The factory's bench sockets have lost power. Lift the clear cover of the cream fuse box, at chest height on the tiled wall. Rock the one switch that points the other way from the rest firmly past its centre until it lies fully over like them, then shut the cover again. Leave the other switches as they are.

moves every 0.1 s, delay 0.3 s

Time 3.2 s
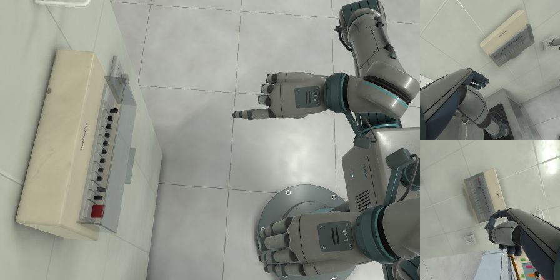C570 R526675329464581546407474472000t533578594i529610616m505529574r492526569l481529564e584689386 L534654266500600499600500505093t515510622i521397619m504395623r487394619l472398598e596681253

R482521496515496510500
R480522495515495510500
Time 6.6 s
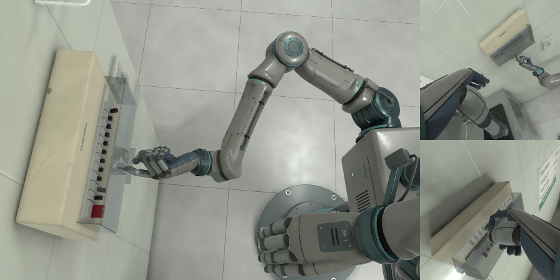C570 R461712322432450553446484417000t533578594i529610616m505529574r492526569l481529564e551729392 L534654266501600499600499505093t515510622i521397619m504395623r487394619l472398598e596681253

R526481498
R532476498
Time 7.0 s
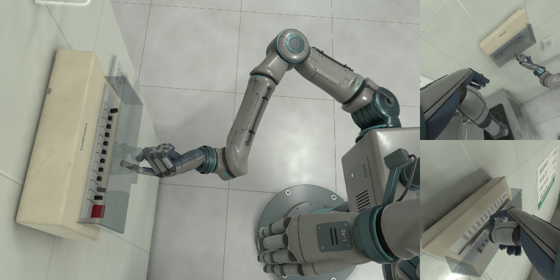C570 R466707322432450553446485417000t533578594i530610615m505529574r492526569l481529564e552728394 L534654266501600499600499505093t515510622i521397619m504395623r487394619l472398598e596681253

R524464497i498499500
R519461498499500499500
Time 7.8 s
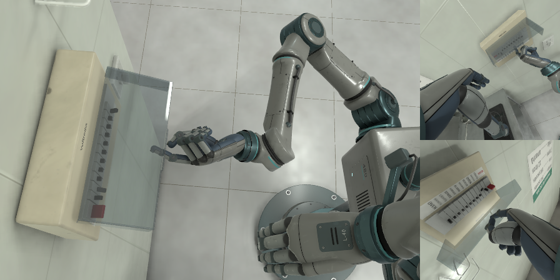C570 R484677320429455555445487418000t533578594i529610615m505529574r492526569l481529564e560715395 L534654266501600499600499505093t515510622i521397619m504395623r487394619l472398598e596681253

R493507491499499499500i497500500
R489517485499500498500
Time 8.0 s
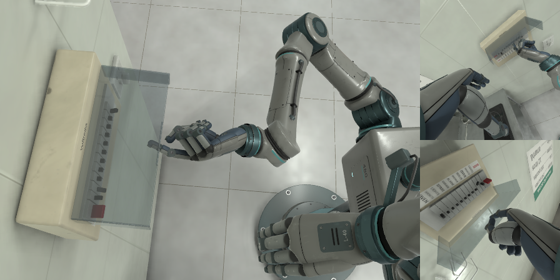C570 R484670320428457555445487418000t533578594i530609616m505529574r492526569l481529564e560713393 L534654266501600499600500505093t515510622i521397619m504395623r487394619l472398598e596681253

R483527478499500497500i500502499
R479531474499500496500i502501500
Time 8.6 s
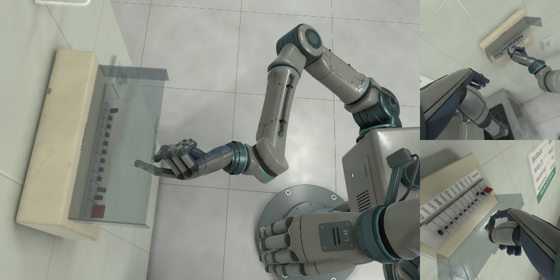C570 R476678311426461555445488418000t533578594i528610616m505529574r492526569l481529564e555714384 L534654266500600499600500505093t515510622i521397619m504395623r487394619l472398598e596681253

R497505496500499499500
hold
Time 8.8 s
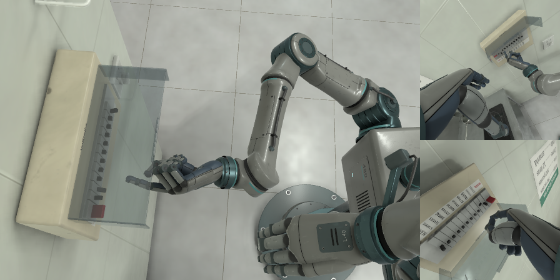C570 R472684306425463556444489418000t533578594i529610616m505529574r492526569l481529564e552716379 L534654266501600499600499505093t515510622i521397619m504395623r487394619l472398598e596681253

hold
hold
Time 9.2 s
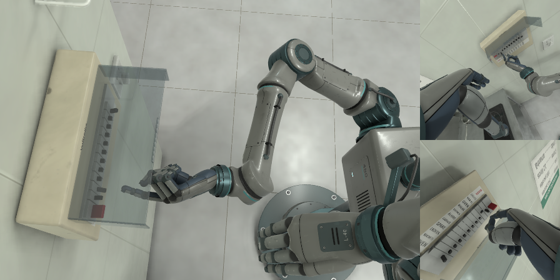C570 R470688303425464555445489417000t533578594i529610616m505529574r492526569l481529564e551717377 L534654266500600499600500505093t515510622i521397619m504395623r487394619l472398598e596681253

R491517500
R487521500
R483519500
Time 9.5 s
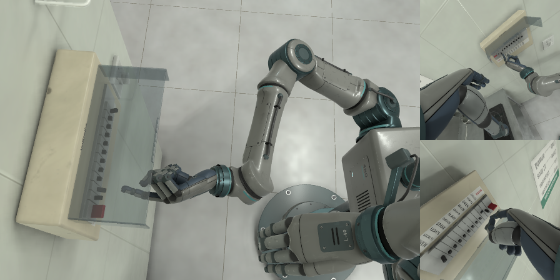C570 R470688303425464555445489417000t533578594i529610616m505529574r492526569l481529564e551717377 L534654266500600499600500505093t515510622i521397619m504395623r487394619l472398598e596681253

R482513501
R484505501
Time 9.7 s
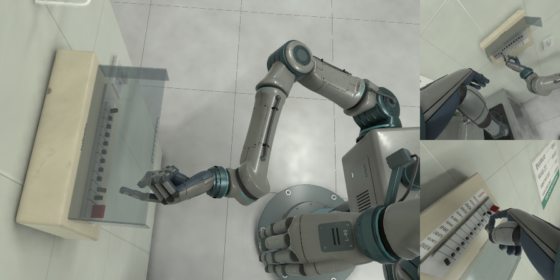C570 R468691303425464555445489417000t533578594i529610616m505529574r492526569l481529564e550719377 L534654266500600499600500505093t515510622i521397619m504395623r487394619l472398598e596681253

R487498501
R493492501
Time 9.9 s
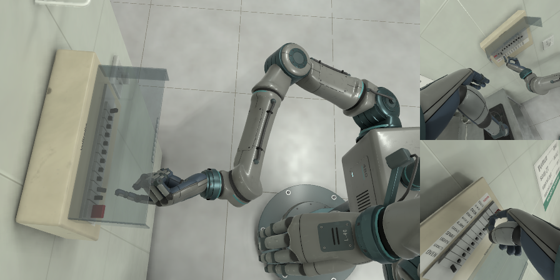C570 R464696303425464555445489417000t533578594i529610616m505529574r492526569l481529564e549721376 L534654266500600499600500505093t515510622i521397619m504395623r487394619l472398598e596681253

R498488500
R501486500
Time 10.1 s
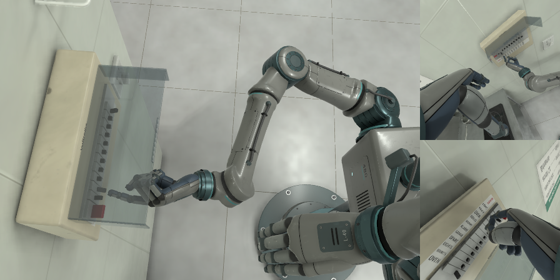C570 R461697304425464555445489417000t533578594i529610616m505529574r492526569l481529564e548722375 L534654266501600499600500505093t515510622i521397619m504395623r487394619l472398598e596681253

R502486500
R502484500
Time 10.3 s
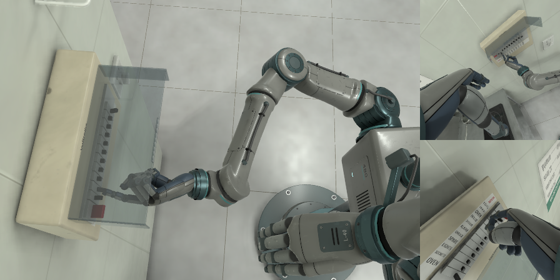C570 R459696304425464555445489417000t533578594i529610616m505529574r492526569l481529564e548722375 L534654266500600499600500505093t515510622i521397619m504395623r487394619l472398598e596681253

R502483500i497500500
R503482501i494501500
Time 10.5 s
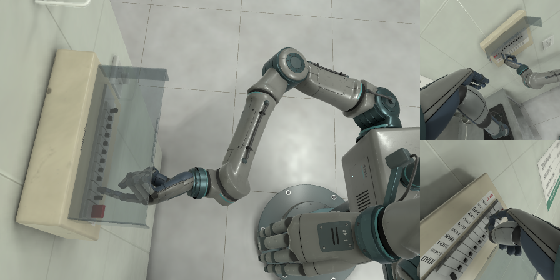C570 R459693304424465555445490417000t533578594i531610616m505529574r492526569l481529564e548722374 L534654266500600499600500505093t515510622i521397619m504395623r487394619l472398598e596681253

R503482501i490502500
R501483502i487501501
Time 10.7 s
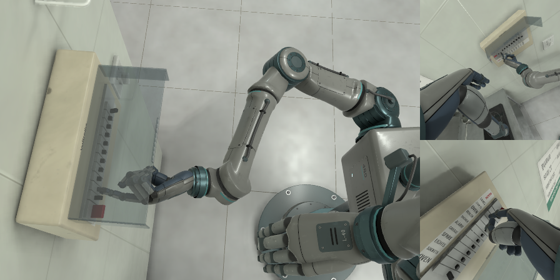C570 R459691303424465555445491417000t533578594i536610615m505529574r492526569l481529564e548721374 L533654266501600499600499505093t515510622i521397619m504395623r487394619l472398598e596681253

R499492501498501502500i489499501
Ri487499501
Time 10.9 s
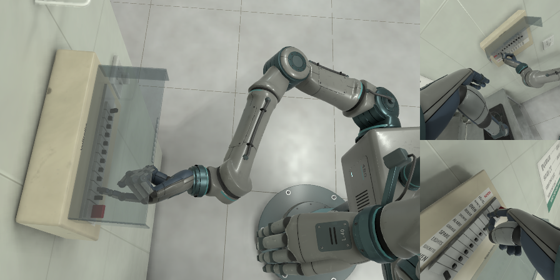C570 R459689303423465554445493417000t533578594i540610615m505529574r492526569l481529564e549720374 L533654266501600499600499505093t515510622i521397619m504395623r487394619l472398598e596681253

Ri486499501
R501493502i485500501
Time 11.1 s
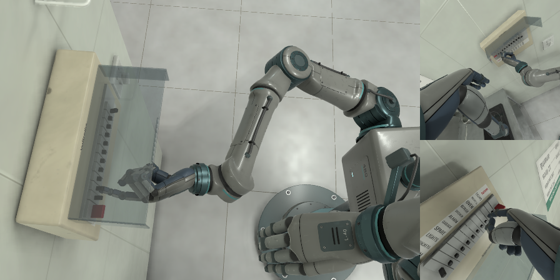C570 R460687303423465554445492417000t533578594i538611615m505529574r492526569l481529564e549719373 L534654266500600499600500505093t515510622i521397619m504395623r487394619l472398598e596681253

R506494502i485499501
R513495501i484499501
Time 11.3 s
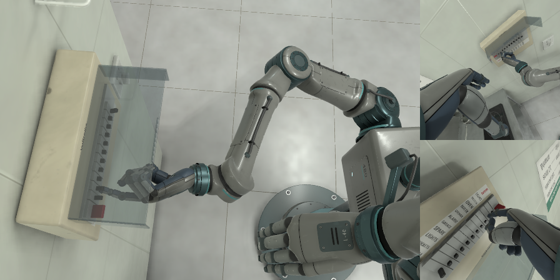C570 R459687303423465554445493417000t533578594i538610615m505529574r492526569l481529564e549719373 L534654266501600499600499505093t515510622i521397619m504395623r487394619l472398598e596681253

R525495499
R537494499497500502500i486497501
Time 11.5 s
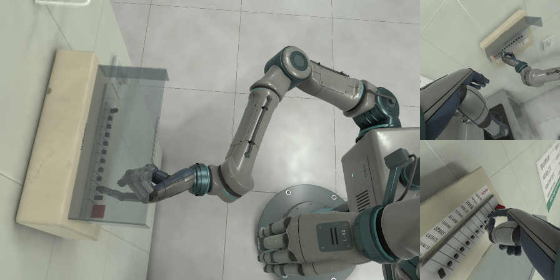C570 R459687303423465554445493417000t533578594i536610615m505529574r492526569l481529564e549719373 L534654266501600499600499505093t515510622i521397619m504395623r487394619l472398598e596681253

R543497501497500498500i498499501
R542491504497501496500i505501500
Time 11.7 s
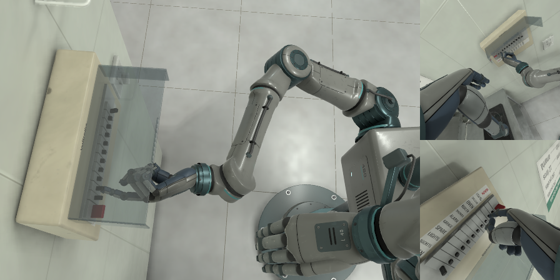C570 R461687303424465554444493417000t533578594i533612614m505529574r492526569l481529564e549718374 L533654266501600499600499505093t515510622i521397619m504395623r487394619l472398598e596681253

R537479506497501493500i508501500
R533468507497500491500
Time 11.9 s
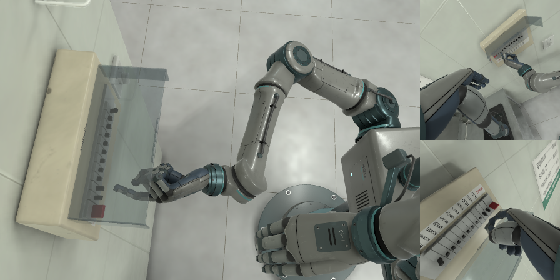C570 R469685303424464555445491417000t533578594i521609616m505529574r492526569l481529564e551716377 L534654266501600499600499505093t515510622i521397619m504395623r487394619l472398598e596681253

R529460508497500490500i504500500
R525456510497500491500
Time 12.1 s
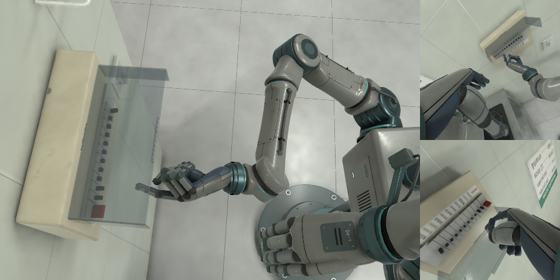C570 R479684304423467555444490417000t533578594i522610616m505529574r492526569l481529564e554713379 L534653266500600499600500505093t515510622i521397619m504395623r487394619l472398598e596681253

R515461510498500494500
R503467510499500497500
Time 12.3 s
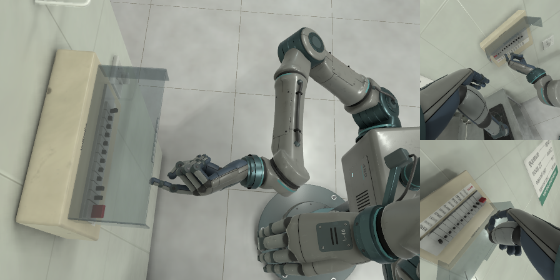C570 R486677305421474556444493418000t533578594i527610616m505529574r492526569l481529564e557709380 L533654266501600499600499505093t515510622i521397619m504395623r487394619l472398598e596681253

R489474511
R480480511
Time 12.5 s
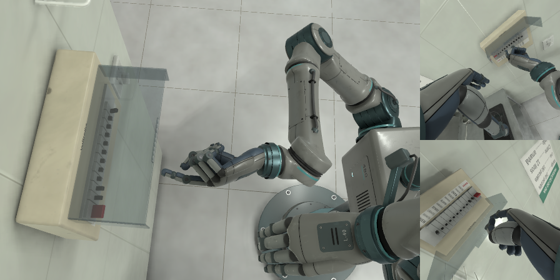C570 R492667308420481557443495418000t533578594i529610616m505529574r492526569l481529564e560704380 L534654266500600499600500505093t515510622i521397619m504395623r487394619l472398598e596681253

R477491511
R478501510500500500500
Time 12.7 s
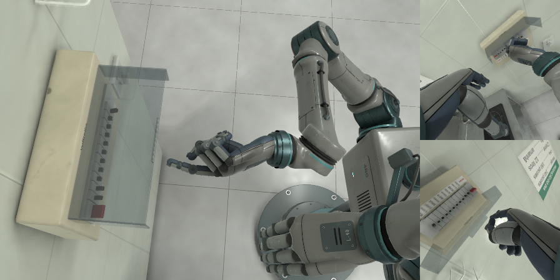C570 R493660310419483557443496418000t533578594i529610616m505529574r492526569l481529564e562702379 L534653266500600499600500505093t515510622i521397619m504395623r487394619l472398598e596681253

R485514509
R493525507
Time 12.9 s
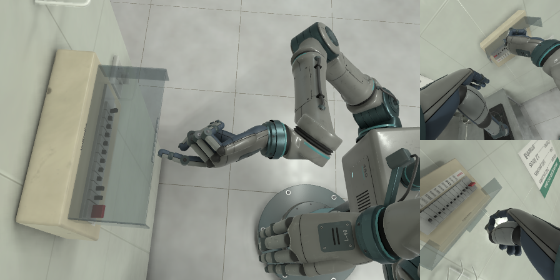C570 R489656312419484557443496418000t533578594i529610616m505529574r492526569l481529564e561702378 L534654266500600499600500505093t515510622i521397619m504395623r487394619l472398598e596681253

R501537505
R506544503
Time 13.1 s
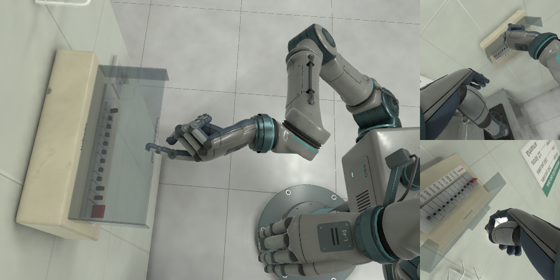C570 R484656314419484557443496418000t533578594i529610616m505529574r492526569l481529564e560704378 L534654266500600499600500505093t515510622i521397619m504395623r487394619l472398598e596681253

R503547502
R498549501e498512514
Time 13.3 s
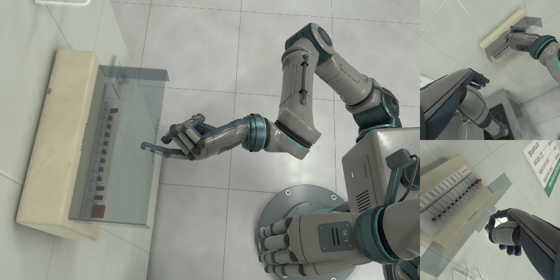C570 R482661316419484557443496418000t533578594i529610616m505529574r492526569l481529564e559706381 L534654266500600499600500505093t515510622i521397619m504395623r487394619l472398598e596681253

R490547501
R482545501
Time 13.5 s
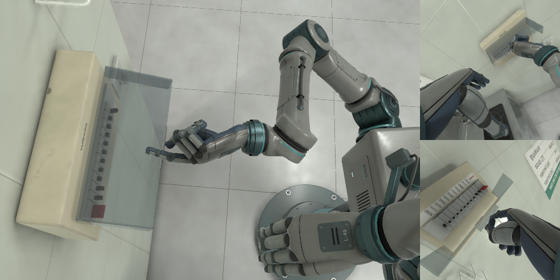C570 R483670317419483556443496418000t533578594i529610616m505529574r492526569l481529564e559710386 L534654266501600499600500505093t515510622i521397619m504395623r487394619l472398598e596681253

R476538501
R474530502
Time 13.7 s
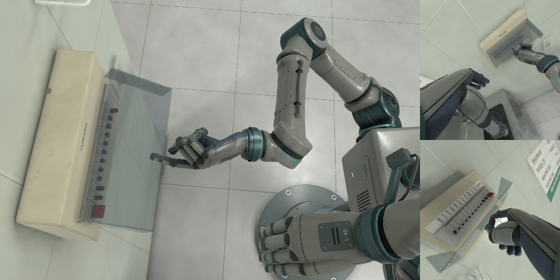C570 R483681317419483556443496418000t533578594i529610616m505529574r492526569l481529564e558713389 L534654266500600499600500505093t515510622i521397619m504395623r487394619l472398598e596681252

R477520503
R481512502
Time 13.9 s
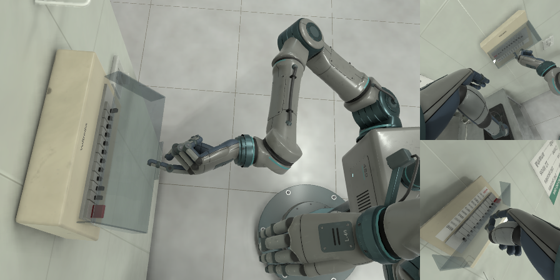C570 R480691317419484557443495418000t533578594i529610616m505529574r492526569l481529564e557716391 L534654266500600499600500505093t515510622i521397619m504395623r487394619l472398598e596681252

R483508501
R485506501
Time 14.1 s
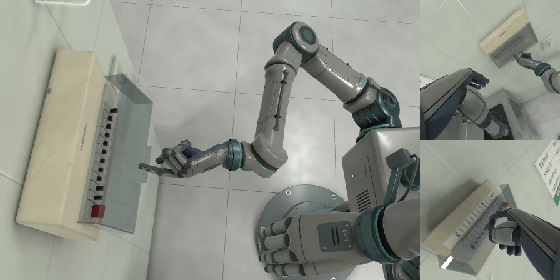C570 R474698318419484557443496418000t533578594i529610616m505529574r492526569l481529564e555720391 L534654266500600499600500505093t515510622i521397619m504395623r487394619l472398598e596681252

R486505501
R486504503i500502499
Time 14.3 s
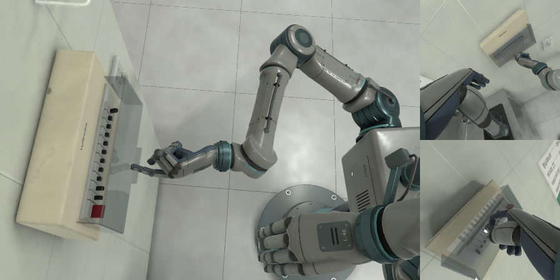C570 R469701318419484557443496418000t533578594i529610616m505529574r492526569l481529564e553722390 L534654266500600499600500505093t515510622i521397619m504395623r487394619l472398598e596681252

R486505504i500504498
Ri500505498
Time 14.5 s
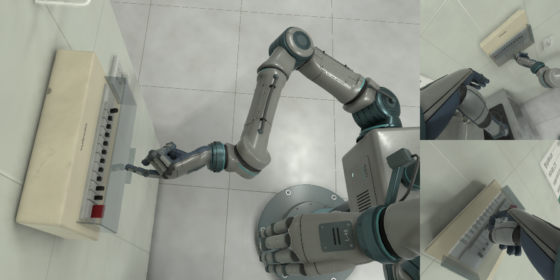C570 R467702318419484556444496418000t533578594i529608617m505529574r492526569l481529564e552723390 L534653266500600499600500505093t515510622i521397619m504395623r487394619l472398598e596681252

hold
R487503505500504500500i502508497
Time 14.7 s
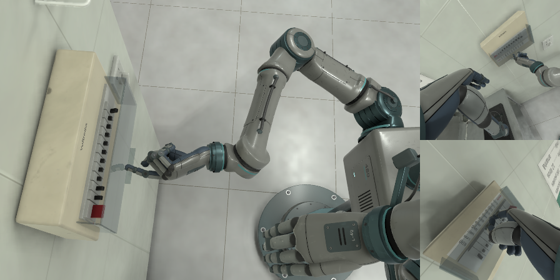C570 R467702317418483555445496417000t533578594i529606617m505529574r492526569l481529564e552724390 L536653266500600499600500505093t515510622i521397619m504395623r487394619l472398598e596681252

R488503505i503509496
R492503504i503510496
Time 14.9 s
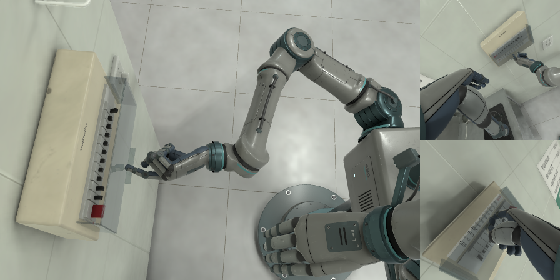C570 R466702317418484554446496416000t533578594i527605617m505529574r492526569l481529564e552725390 L536653266500600499600500505093t515510622i521397619m504395623r487394619l472398598e596681252

R498504503i503510496
R510504501i503509496
